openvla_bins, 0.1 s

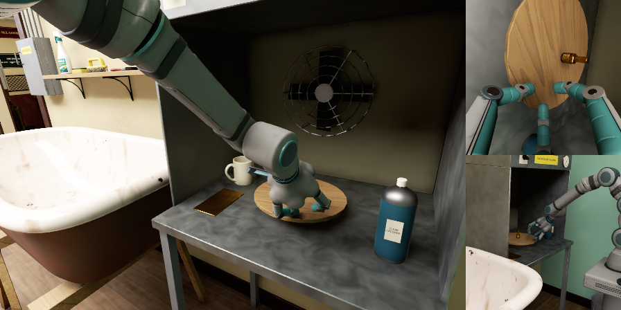R 189 130 703, 41 51 75, 77 -64 1, 40, tips 0 -28 178, 27 15 179, -27 15 179. Camera 431, -5 -95 -32

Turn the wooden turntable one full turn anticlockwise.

144 126 130 123 128 126 62 128 127 128 128 128 128 128 128 128
